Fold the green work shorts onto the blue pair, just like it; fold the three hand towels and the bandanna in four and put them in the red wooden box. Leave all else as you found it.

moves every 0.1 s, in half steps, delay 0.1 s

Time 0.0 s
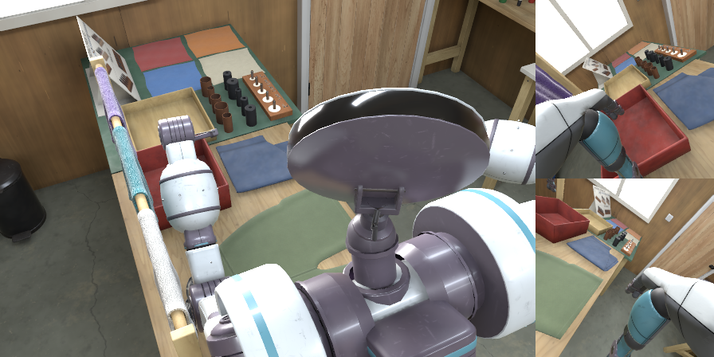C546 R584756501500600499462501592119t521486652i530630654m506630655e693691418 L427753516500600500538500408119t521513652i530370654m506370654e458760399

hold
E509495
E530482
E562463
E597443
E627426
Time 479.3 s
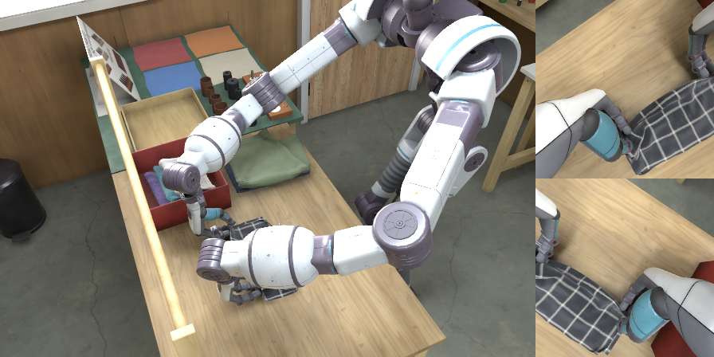C546 R458797490574562526445578472026t522536653i530582655m506582654e489736582 L481796434572561533559421518021t522462654i530422656m505419655e565707405

Rt500497500 Lm500496500
Rm500501500
hold
hold
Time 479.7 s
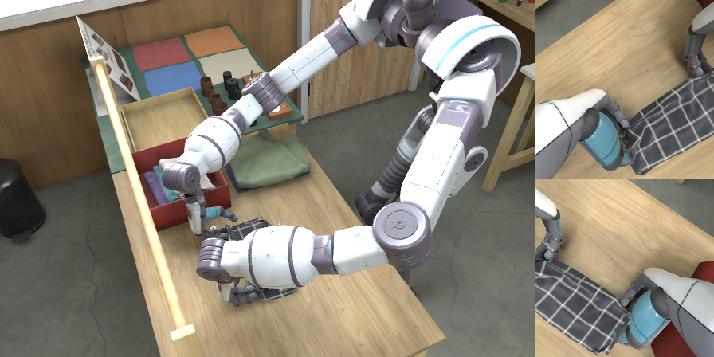C546 R458797490574562526445578472044t521526653i530590655m506590655e489736582 L481796434572561533558421518044t521474653i530410655m506410655e565707405

hold
R498500499e494490499 L498498499
R498498499e488484501
R496498498e487482503 L496498498
R496500498e491490500
R496498498 L496498498
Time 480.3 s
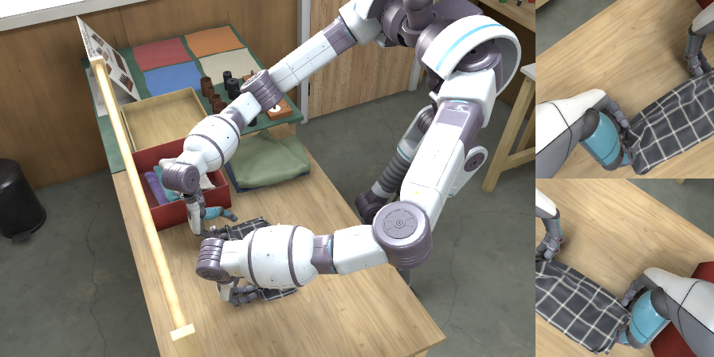C546 R458797489574562527445579472044t521526653i530590655m506590655e488734582 L480796434572561533559421518044t521474653i530410655m506410655e564707406

R496496498 L496496498
R496496498 L494496499
R495496497 L494498499
R495496497 L495498497
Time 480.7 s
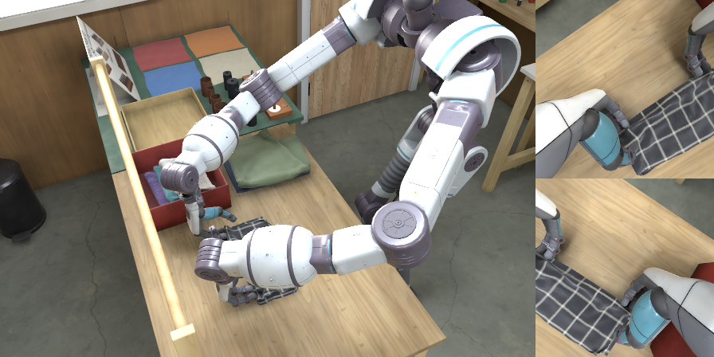C546 R457796489574562526445578472044t521526653i530590655m506590655e487733582 L479795434572561533559421518044t521474653i530410655m506410655e563707406

R495498497 L496498495
R492496498 L493496496
R490496497 L490494497
R490494497 L490494497
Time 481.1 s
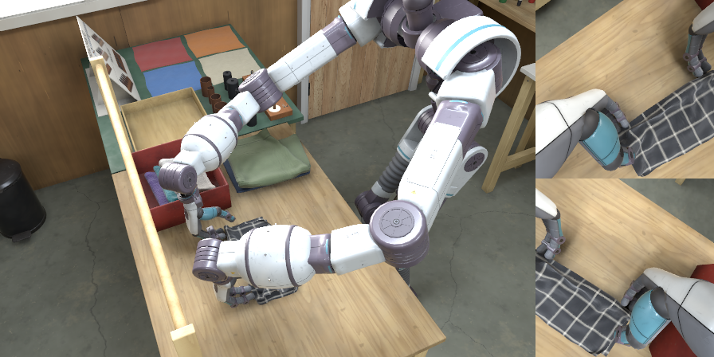C546 R456796489574562526445579472044t521526653i530590655m506590655e487732581 L478795433572561533558421518044t521474653i530410655m506410655e563707406

R489494495 L488494496
R485490494 L485492494
R483490494 L483490494
R485492494 L483490494
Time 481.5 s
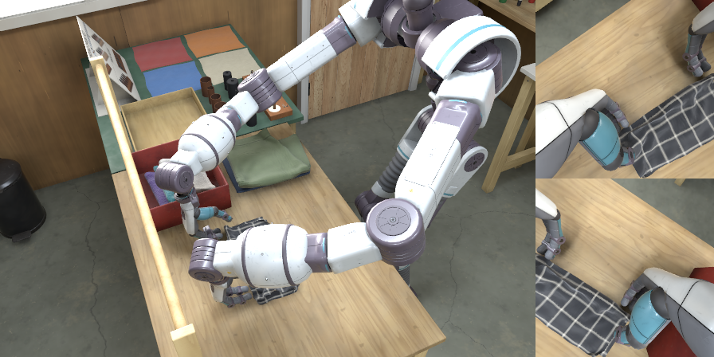C546 R453794487574562526445578472044t521526653i530590655m506590655e486730578 L476793432572561533558421518044t521474653i530410655m506410655e560706408

R489496495 L489492495
R495496497 L495496497
hold
hold
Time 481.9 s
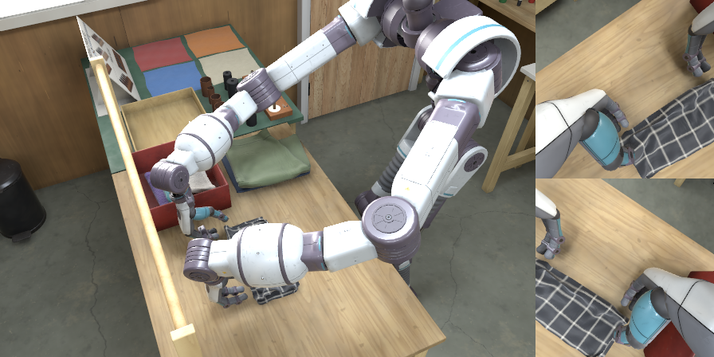C546 R451793487574562526445578472044t521526653i530590655m506590655e486729576 L474792431572561533558421518044t521474653i530410655m506410655e559706409

hold
R501494498498492504500t500498500i500501500m500501500 L507492504499506506500t500501500i500499500
R502486496494486508500t500496500i500504500m500504500 L514486507499514511500t500504500i500496500m500496500
R505474494491478513500 L525476513498522517500
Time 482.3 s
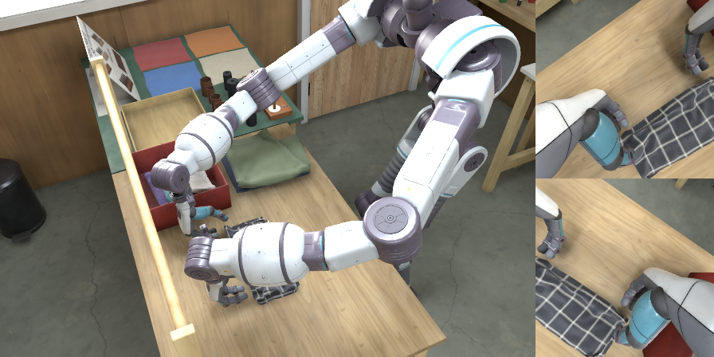C546 R451792487572563528445577469046t521525653i530591655m506591655e486729577 L474791432571563531561422517045t521474653i530409655m506409655e560706408

R510472494488472519500i500502500 L530474520498526521500e549478462
R512472490485470520500 L533472524497528523500
R512476490486470518500 L531474523497530523500
R513478489486470518500 L529478522497530523500
